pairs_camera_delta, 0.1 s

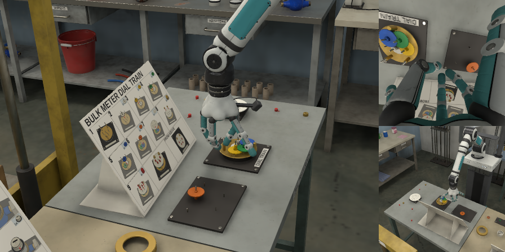R 87 46 1455, 5 89 45, -91 22 -34, 15, tips 0 -15 147, 113 -37 129, 10 13 146, -9 12 147, -113 -37 129. Base. Camera 852, -4 -88 -47

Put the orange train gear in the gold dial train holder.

position x=-29 y=+23 z=-36 rotation rx=+1.2 ry=+16.3 rz=+8.6 grip=+1 thumb thumb_x=+0 thumb_y=+0 thumb_z=+0 index index_x=+0 index_y=+0 index_z=+0 middle middle_x=+0 middle_y=+1 middle_z=+0 ring ring_x=+0 ring_y=+0 ring_z=+0 little little_x=+1 little_y=+0 little_z=+1 | base forward=+0 left=+0 turn_left=+0.0
